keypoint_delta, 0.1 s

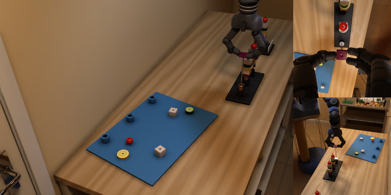R 312 702 1212, 0 100 0, 88 0 -47, 25, tips 0 -26 158, 15 22 160, -15 22 160. Base. Camera 897, -5 58 81, 100 8 0

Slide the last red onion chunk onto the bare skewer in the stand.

R499505498513499493487499507t500502499i500499499m500498499 B500500500
